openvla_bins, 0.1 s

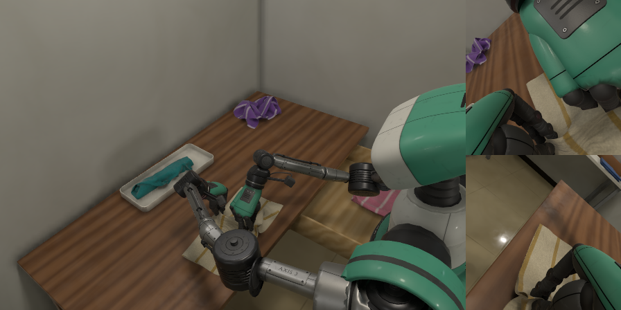R 51 224 1134, 5 78 62, -58 53 -62, 0, tips 13 35 125, 22 47 124, 8 50 125, -10 43 56, -22 42 51. L -46 181 1192, 3 77 63, -58 53 -62, 0, tips 13 -37 125, 24 -48 125, 5 -49 126, -10 -43 56, -22 -42 51. Base. Camera 1708, -4 -78 -62

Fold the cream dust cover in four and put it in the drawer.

128 125 125 128 128 128 0 128 128 128 128 128 128 128 128 128 128 128 128 128 128 128 127 125 125 128 128 128 0 128 128 128 128 129 128 128 128 128 128 128 128 128 128 128 128 128 128
